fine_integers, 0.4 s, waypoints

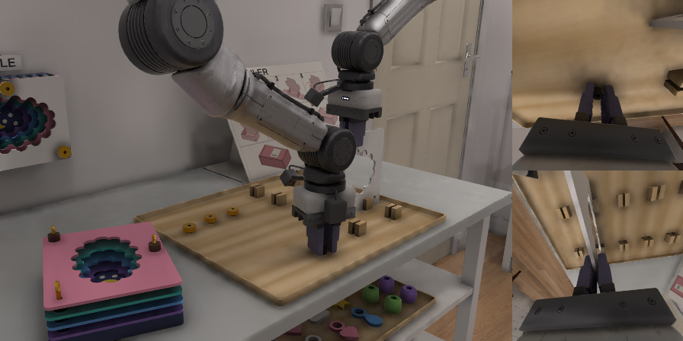R -97 -229 163, 0 0 -100, 98 -21 0, 7. L -137 -44 21, 0 0 -100, -53 -85 0, 16. Base. Camera -508 675 400, 55 -78 -29, -81 -58 0
-9666,-22855,16272,-24415,-19749,-45,714,-13702,-4371,2128,30171,-8684,2,1593,0,0,0

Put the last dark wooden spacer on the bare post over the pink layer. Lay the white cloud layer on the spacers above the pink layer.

-9681,-22850,16293,-24414,-19748,-38,0,-13730,-4282,2460,30179,-8692,-3,0,-2,-7,-2
